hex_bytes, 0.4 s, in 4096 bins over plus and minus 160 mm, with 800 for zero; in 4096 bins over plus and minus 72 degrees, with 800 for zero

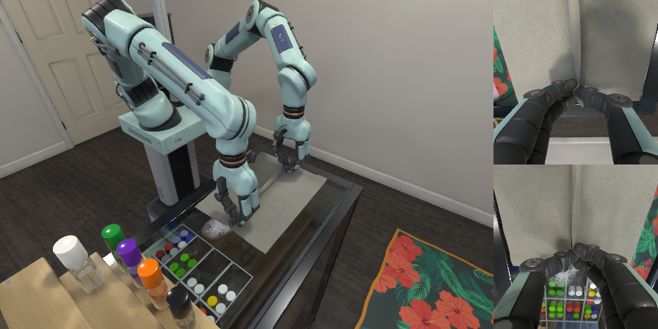R -30 513 445, 2 100 -1, 79 -2 -61, 0, tips 0 -10 176, 15 5 178, -15 6 178. L 133 513 661, 2 100 -1, -79 2 61, 0, tips 0 10 176, 15 -6 178, -15 -6 178. Camera 1487, -1 61 79, 100 1 0

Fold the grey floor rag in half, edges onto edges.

81780B6F6800800800FFF80080080080080080080080080081A7F76F97FC7FF7F2FFF800800800800800800800800800
